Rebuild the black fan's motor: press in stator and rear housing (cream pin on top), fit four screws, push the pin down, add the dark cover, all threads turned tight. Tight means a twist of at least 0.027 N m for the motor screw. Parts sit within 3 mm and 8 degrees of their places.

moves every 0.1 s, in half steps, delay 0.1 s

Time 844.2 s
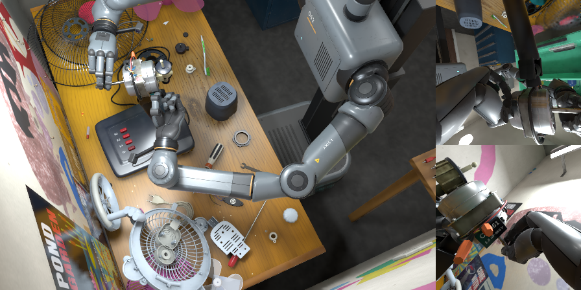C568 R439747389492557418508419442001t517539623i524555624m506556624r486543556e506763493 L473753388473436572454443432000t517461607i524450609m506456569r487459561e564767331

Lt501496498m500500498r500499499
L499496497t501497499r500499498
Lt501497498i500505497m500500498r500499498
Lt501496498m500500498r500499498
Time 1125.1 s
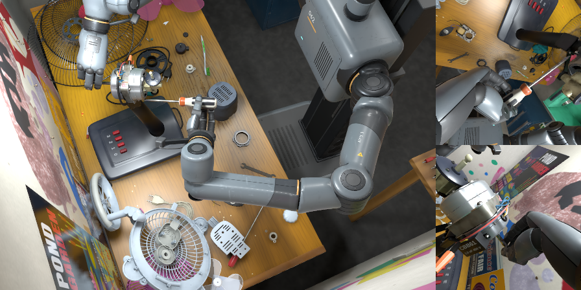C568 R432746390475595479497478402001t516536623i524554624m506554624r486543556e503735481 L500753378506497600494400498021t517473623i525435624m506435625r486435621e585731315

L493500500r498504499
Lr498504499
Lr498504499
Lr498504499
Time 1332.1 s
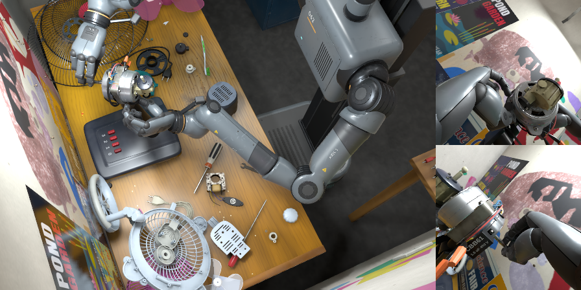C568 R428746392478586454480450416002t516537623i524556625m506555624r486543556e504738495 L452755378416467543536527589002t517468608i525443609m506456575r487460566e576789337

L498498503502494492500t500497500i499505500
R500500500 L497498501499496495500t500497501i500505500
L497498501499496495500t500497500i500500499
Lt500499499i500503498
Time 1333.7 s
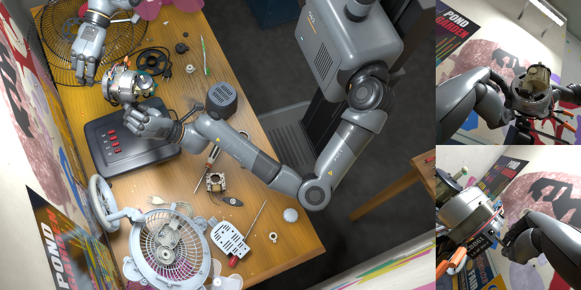C568 R428746392478586454480450416002t516537623i524556625m506555624r486543556e504738495 L452755378418489555533570563000t518465608i524448609m506456565r487459557e578781328

Rt504517494i499489496 L498498503502500501500t501495498i500504498r500500501
L498500503524502498500t500501500i500499500m500500501e494510510
L500502504551506496500t500502500
L500504504563506496500t500503500i500497500
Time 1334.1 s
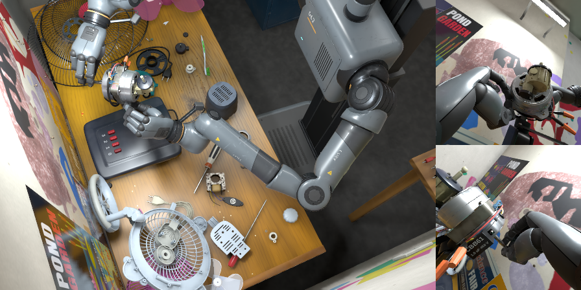C568 R428746392478586454480450416002t516537623i524556625m506555624r486543556e504738495 L452755378418483555534562571000t518465608i524448609m506456565r487459558e577784330

L501504505561504500500t500503500i500497500
L501504503538502500500t500506501i500493500m500500501r500501501
L499502502514502499500i501494500m500500505r500501504
L500500500m500500506r500501506
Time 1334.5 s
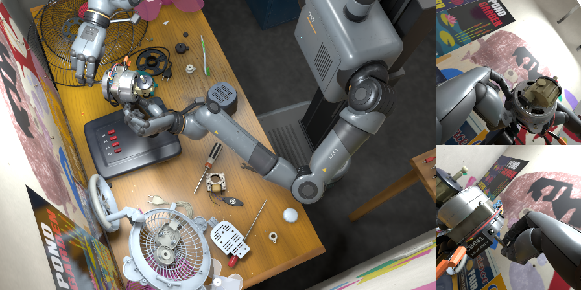C568 R428746392478586453480449416002t517537623i524556625m506555624r486543556e504738495 L452755378419466548537533587004t518470608i525442609m506456567r487459559e576789336

Lt499501500i500498500m500500506r500500506
L502500501501498498500t500496500i500503500m500500505r500500505
R501500498 L502500501508490491500t500494500i500505500m500500503
R500500500 L500498504515484483500i500505500
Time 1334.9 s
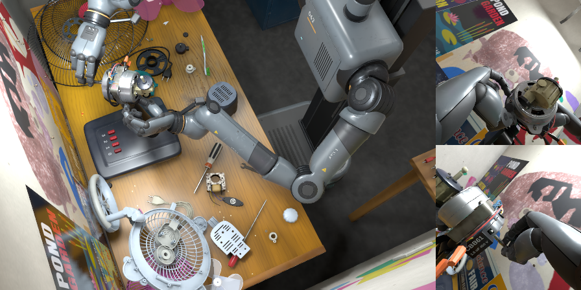C568 R428746392478586453480450416002t517537623i524556625m506555624r486543556e504738495 L452755378418467546537531588004t517470608i525441609m506457574r487460566e576790336

L500498504512486484500t500496500i500505500
L496498502503492490500t500497500i500505500
Lt500497500i499505500
L496498500496500500500t500496500i500500499
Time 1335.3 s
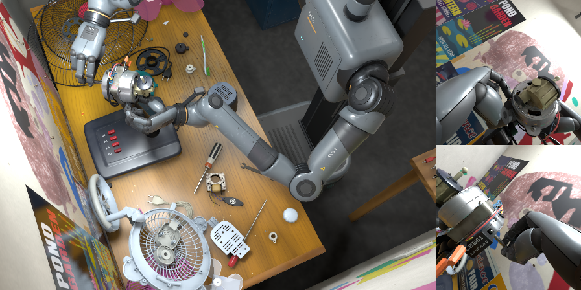C568 R428746393478586454480450416002t517537623i524556625m506555624r486543556e504738495 L452755378411472537531523592000t517466608i525446610m506456575r487460567e575790337

L496498500479504504500t500496500
L496496500460506508500t500498499i499505498e506474471
L495494497450506509500t501493496i499512494m500500497r500500497
L495494497450508509500t502487493i499517490
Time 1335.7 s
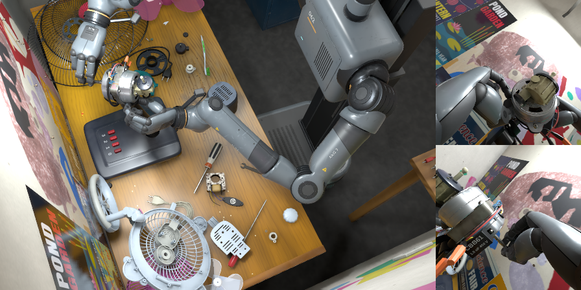C568 R428746393478586454480450416002t517537623i524556625m506555624r486543556e504738495 L452755378413477544533541585000t518464607i525446609m506456575r487460567e576785332

L496494500450508509500t502484491i499517488m500500497r500500497
L495496501452506510500t502483491m500500497r500500497
L496496502468504506500i499516489m500500497r500500497
L496498502487502502500m500500497r500500497
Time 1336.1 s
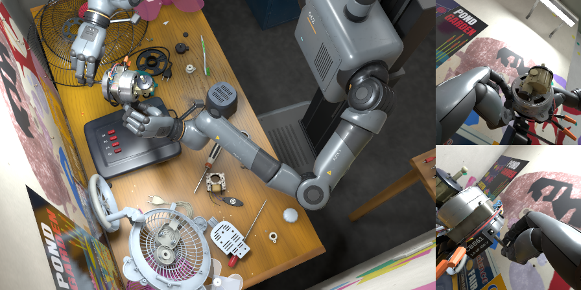C568 R428746392478586454480450416002t517537623i524556625m506555624r486543556e504738495 L452755378417488555532569565000t518465608i524448609m506456571r487460562e578781328

hold
Lm500500497r500500497
Lt501487493i499512492m500500498r500500498
L497498505497500501500t500495498i499504498m500500501r500500501
L497498505500502500500t500501500i500499500
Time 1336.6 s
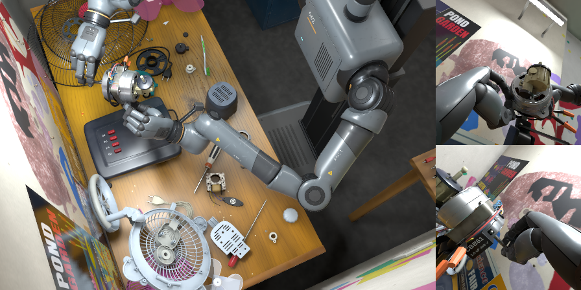C568 R428746392478586454480450416002t517537623i524556625m506555624r486543556e504738495 L452755378417489555533570563000t518465608i524448609m506456567r487460559e578781328

L499500506524504498500t500502500
L499504506550504498500t500503500i500497500
L501506505563506496500t500503500i500497500e490536536
L501506505562506498500t500507501i501492500m500500501r500500501
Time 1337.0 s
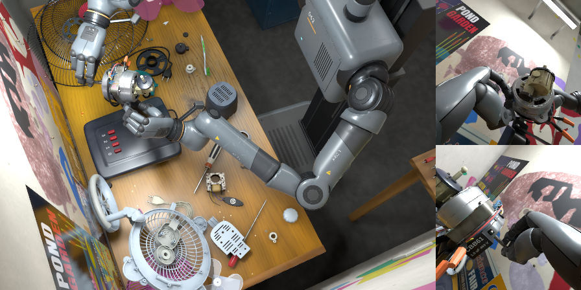C568 R428746392478586453480450416002t517537623i524556625m506555624r486543556e504738495 L452755378418477553535553577000t518466607i525447609m506456569r487460561e577786333

L501502503538502500500t500507501i501493500m500500503r500500503
L500502500514500499500t499502500m500500505r500500504
Lt499497500r500500504
R501500498 L501500498m500500503r500500503
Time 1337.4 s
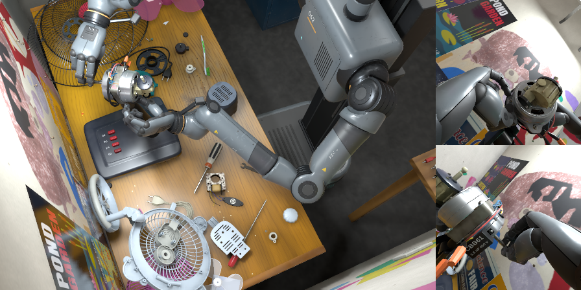C568 R428746392478586453480449416002t517537623i524556625m506555624r486543556e504738495 L452755378419466548538533587007t518472608i525439609m506456573r487460564e576789336

L501500498501498498500i500503500
L502498501510492492500t500495500i499505500
L501498503516488486500i499505500
L500498504512490488500i499505500
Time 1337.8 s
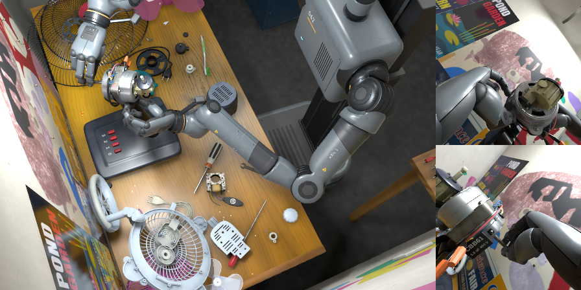C568 R428746392478586454480450416002t517537623i524556625m506555624r486543556e504738495 L452755378416467543535527590001t517467608i525443609m506457575r487460566e576790337

L499498502502494492500t500497500i499505500
R502500501 L496498502499496495500t500497500i499505500
L495498501499496495500t500496500i500500499
Lt500496500
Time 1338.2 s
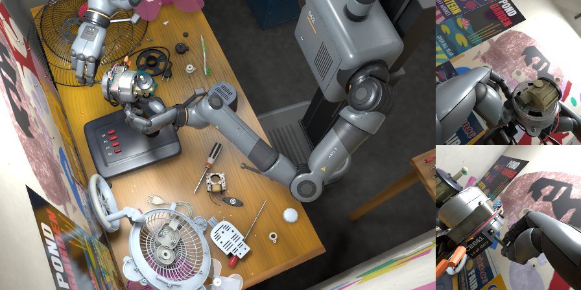C568 R428746392478586454480450416002t517537623i524556625m506555624r486543556e504738496 L452755378412471538532522592000t517464608i524447610m506457575r487460566e575789337

Rt503517494m500495498 L496498502496500500500t501496498i500507496m500500499r500500499
L497498498478502505500t502491495i499514492m500500497r500500497
L495496497460506508500t503486492i499519488
L495496497450506509500m500500497r500500497
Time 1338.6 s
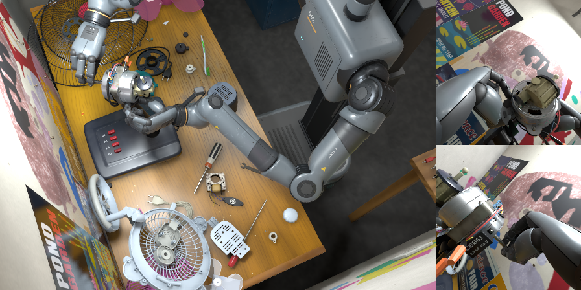C568 R428746393478586454480450416002t516537623i524556625m506555624r486543556e504738496 L452755378413474541532532589000t517464607i524447610m506456573r487460564e576787334

L497496498449506511500m500500497r500500497
L496494500449508511500t503484491m500500497r500500497
L496494500451508508500m500500497r500500497e502466473
L496496502469504505500
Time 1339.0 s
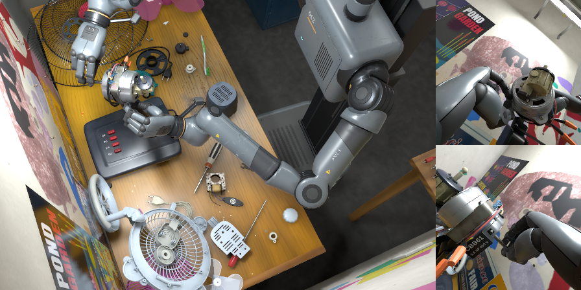C568 R428746392478586454480450416002t516537623i524556625m506555624r486543556e504738496 L452755378417485553533564569000t517464608i524448610m506456569r487460561e578781329

Lm500500497r500499498
hold
L497498505497500501500m500500497r500499498
hold
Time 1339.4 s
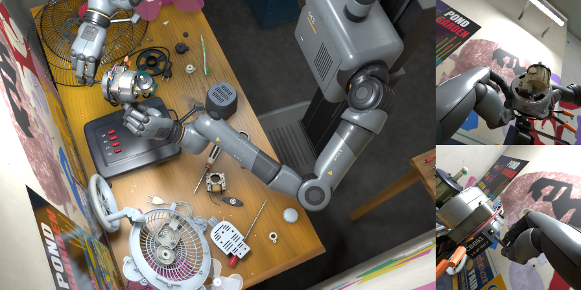C568 R428746392478586454480450416002t516537623i524556625m506555624r486543556e504738496 L452755378417489555533570563000t518464608i524448609m506456565r487459558e578781328

Lt502487493i499512492m500499499r500499499
L497498505497500501500t501495498i500504498m500500501r500500501
L497498505500500500500t500501500i500499500
L499500506524504498500t500502500
L500504504551506496500t500502500i500497500
L501504505563506496500t500503500i500497500
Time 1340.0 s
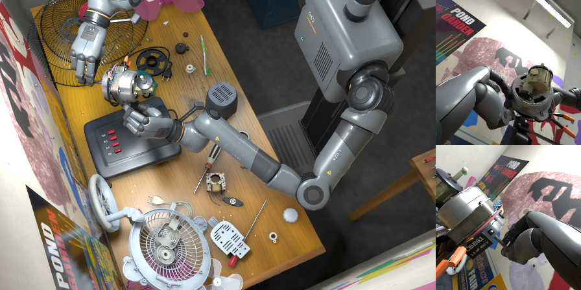C568 R428746392478586454480450416002t516537623i524556625m506555624r486543556e504738496 L452755378418480554535557574000t518465607i524447609m506456565r487459558e577784331

L501504505560504497500t500507501i501493500m500500502r500501501
L501504503538502500500t500507501i501493500m500500505r500501505
L500502500514500499500t499506501m500500506r500501506
R500500500 Lt499500500i500498500m500500506r500500506
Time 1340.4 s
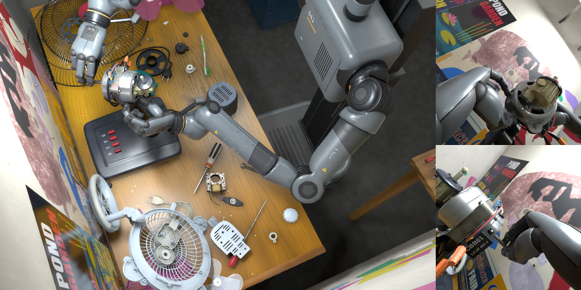C568 R428746393478586453480449416002t516537623i524556625m506555624r486543556e504738496 L452755378419467548537533587008t518472608i525439609m506457570r487460563e576790336

R501500498 L503498499t500497500m500500504
Lt500496500m500500503r500500502
L500500500503498499500i500503500
L500500500509494494500t500496500i500505500r500500501e493496503
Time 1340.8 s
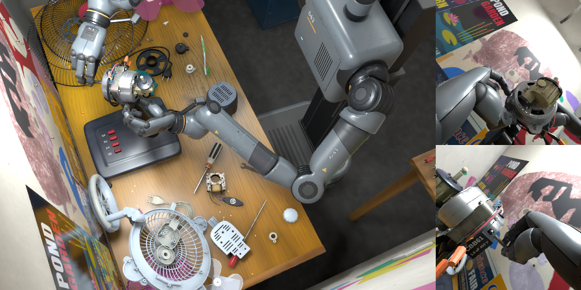C568 R428746392478586454480450416002t516537623i524556625m506555624r486543556e504738495 L452755378418466547537532587005t517469608i525439609m506457574r487460566e576790336

L501498503516488486500t500496500i500505500
L501496503512488488500i499506499
R500500500 L498498503504494493500t500496499i499506499
L497498501499496495500t500496500
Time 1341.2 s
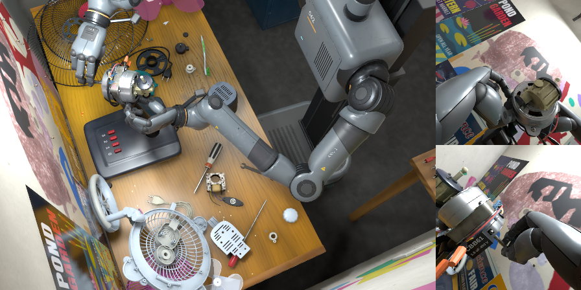C568 R428746393478586454480450416002t516537623i524556625m506555624r486543556e504738495 L453755378413470539533523592000t517466608i525446609m506457575r487460567e575789337

L495498501499496495500i500500499
Lt500499500i500499500
L495498501496500500500t501496498i500506497m500500499r500500499
L497496498479502504500t502490495i499513493m500500497r500500497
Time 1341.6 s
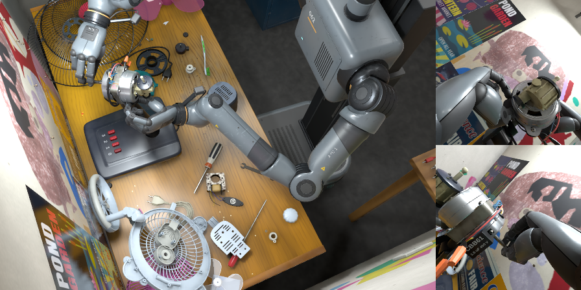C568 R428746393478586453480450416002t516537623i524556625m506555624r486543556e504738495 L452755378412472538532523592000t517463607i525446609m506457574r487460567e575789337

L497496498460506508500t503486492i499517488
L495496497450508509500m500500497r500500497
L495496497448506508500t503484492m500500497r500500497
L496494500450506509500m500500497r500500497
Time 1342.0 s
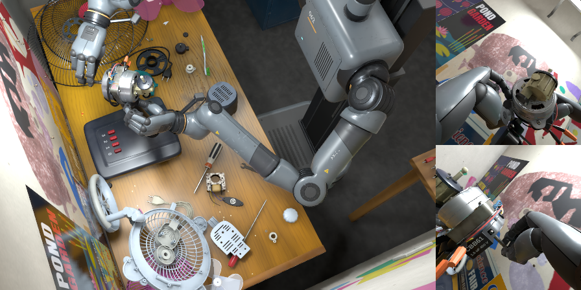C568 R428746392478586454480450416002t516537623i524556625m506555624r486543556e504738495 L452755378415481549533553578000t517464607i524447609m506456570r487460563e577784331

L496494500453506509500i499516489m500500497r500500497
L497496501468504506500
Lm500500497r500499497
hold
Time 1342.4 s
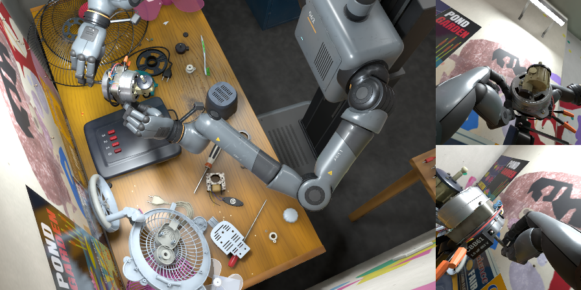C568 R428746392478586454480450416002t516537623i524556625m506555624r486543556e504738495 L452755378417489555533570563000t518465608i524448609m506456567r487459559e578781328

L495498504m500500497r500499498
Lt501487493i499512492
L495498504497502501500t501495498i500504498m500500501r500500501
L498498503502502501500t500501500i500499500
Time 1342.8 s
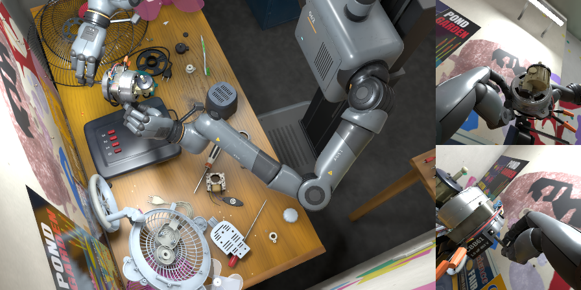C568 R428746392478586454480450416002t516537623i524556625m506555624r486543556e504738495 L452755378418489556533571563000t518465608i524448609m506456565r487459558e578781328

L498500503524502498500t500502500i500498500e494510510
L500502504551504496500t500503500i500497500
L501504505563506496500i500497500
L501506505562506498500t500506500i501493500m500500502r500501501
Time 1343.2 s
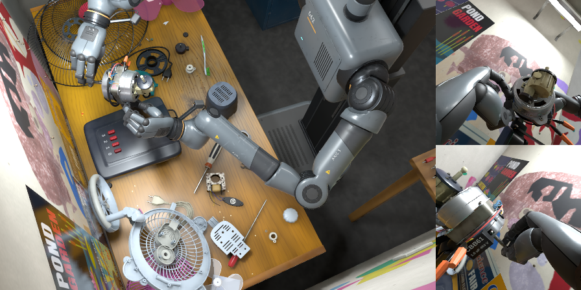C568 R428746392478586453480450416002t516537623i524556625m506555624r486543556e504738495 L452755378419474552536548580000t518466607i525445609m506456566r487459559e577786333

L501504503539502498500t500506501m500500505r500501504
L500502500514500499500m500500506r500501506
Lt499499500m500500505r500500505
L500500500t500497500m500500504r500500504
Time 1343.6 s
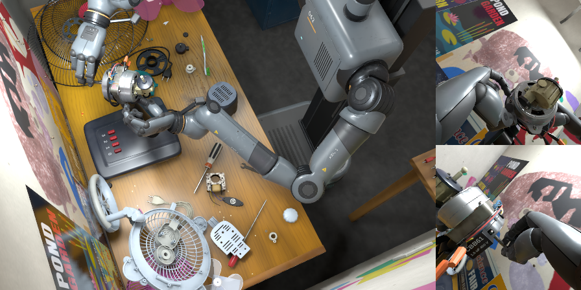C568 R428746392478586453480450416002t516537623i524556625m506555624r486543556e504738495 L452755378419466548537533587007t518471608i525439609m506457572r487460564e576790336

L502498501501498498500i500503500
L501498503510492492500t500495500i500505500
L501500503516488486500i500505500
L500500504510490487500t500496500i500505500
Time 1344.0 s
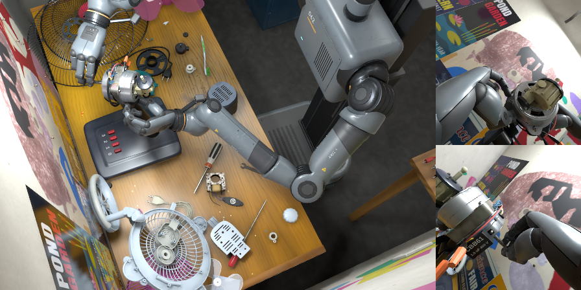C568 R428746392478586454480450416002t516537623i524556625m506555624r486543556e504738495 L452755378415468542535525590000t517467608i525444609m506457575r487460566e576790337

L499498502502494492500t500497500i500505500
L497498501500496496500t500497500i500505500
L496498500500496496500t500496500i500500499
L496500502t500501500i500502499
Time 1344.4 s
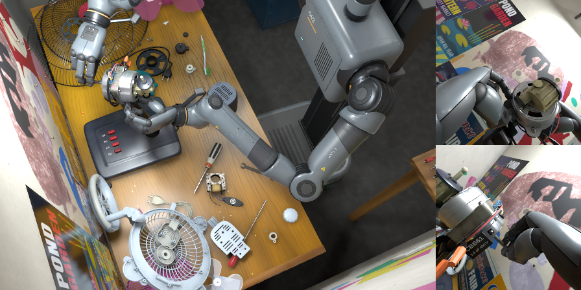C568 R428746392478586454480450416002t516537623i524556625m506555624r486543556e504738495 L452755378412472538532522592000t517464608i524447610m506457575r487460566e575790337

L496500502496500500500t501495497i500507495m500500499r500500499
L496498500477502503500t502489495i499513492m500500497r500500497
L497498498458506507500t502484492i499516489
L497496498450508509500m500500497r500500497e508470467
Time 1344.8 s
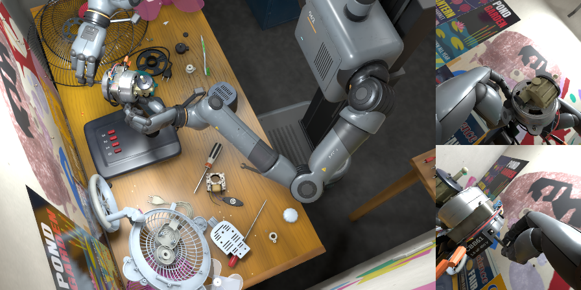C568 R428746392478586454480450416002t516537623i524556625m506555624r486543556e504738495 L452755378413476543533537587000t517464607i524447609m506457572r487460564e576787335

L497496498450506509500m500500497r500500497
L496496500449506511500i499516489m500500497r500500497
L496494500452508510500m500500497r500500497
L495496501469506505500
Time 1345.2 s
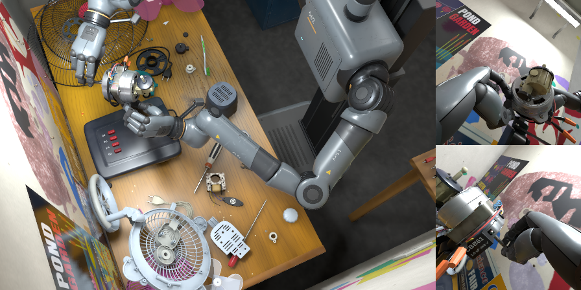C568 R428746392478586454480450416002t516537623i524556625m506555624r486543556e504738495 L452755378417487554533567566000t518465608i524448609m506456569r487460560e578782329

L496498502487502502500m500500497r500499497
hold
Lt502483490m500500497
Lt501487493i499512492r500499499
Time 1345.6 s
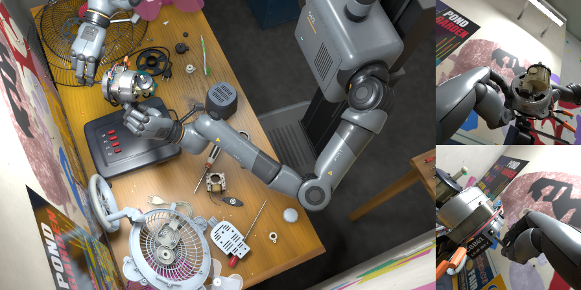C568 R428746392478586454480450416002t516537623i524556625m506555624r486543556e504738495 L452755378418489556533570563000t518465608i524448609m506456565r487459557e578781328

Lt501495498i500504498m500500501r500500501
L497498505502500501500t500501500i500499500
L497500505524502498500t500502500
L500504504551504496500t500503500i500497500e493526524
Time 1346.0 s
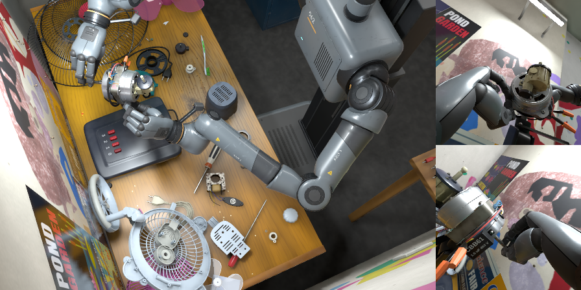C568 R428746392478586454480450416002t516537623i524556625m506555624r486543556e504738495 L452755378418485555534566568000t518465607i524448609m506456566r487459558e578782329

L501506505563506496500i500497500
L501506505560506497500t500506501i501493500m500500502r500501501
L501504503538502500500t500506501i501493500m500500505r500501504
L499500502514500499500t499505500m500500506r500501506
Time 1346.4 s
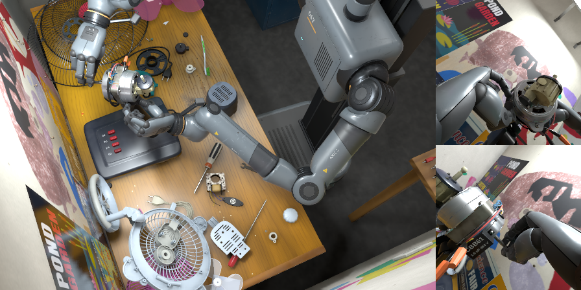C568 R428746392478586453480450416002t516537623i524556625m506555624r486543556e504738495 L452755378419467548537534586006t518471608i525441609m506457569r487460560e576789336

Lt499500500i500498500m500500505r500500506
Lt499497500m500500504
L502500501502498501500t500498500i500503500r500500503
L502500501509494494500t500495500i499505500
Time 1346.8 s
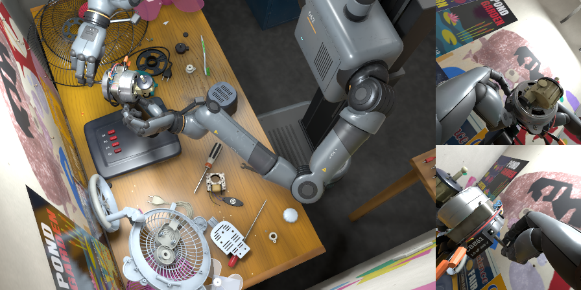C568 R428746392478586454480450416002t516537623i524556625m506555624r486543556e504738495 L452755378419466547537532587006t517470608i525440609m506457574r487460566e576789336

L501498503516488486500r500500501
L501498503513488487500t500496500i499505500
L499498502503494490500t500497500i499505500
L497498501499496495500t501497500i500505500
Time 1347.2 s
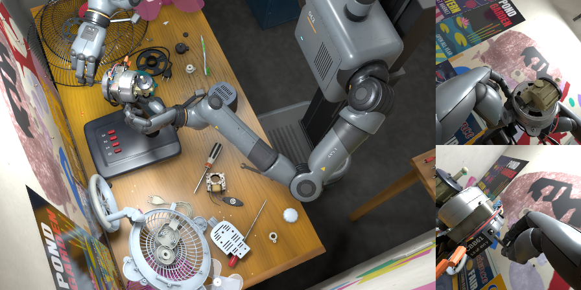C568 R428746393478586453480450416002t516537623i524556625m506555624r486543556e504738495 L452755378413470539533523592000t517466608i525446609m506457575r487460567e575790337

L496498500498496496500t500496500i500500499
L496498502t500496500i500499499
L496500502496500500500t500499500
L496498500479502504500t501497498i500507497m500500499r500500499
